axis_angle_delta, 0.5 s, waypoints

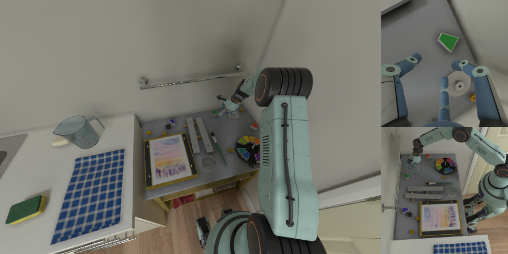R 619 -194 63, 31 13 -94, 49 -87 5, 55, tips 0 -58 147, 22 13 146, -21 12 147. Base. Camera 46 191 700, 61 -16 -78, -25 -97 0

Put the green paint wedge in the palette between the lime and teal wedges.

position: 4.6 2.5 -1.3; rotation: 0.47 -0.88 0.04 4.4; gripper: 5.6; thumb: 0.0 0.0 0.0; index: 0.0 0.0 0.0; middle: 0.0 0.0 0.0
base: 0.0 0.0 0.0
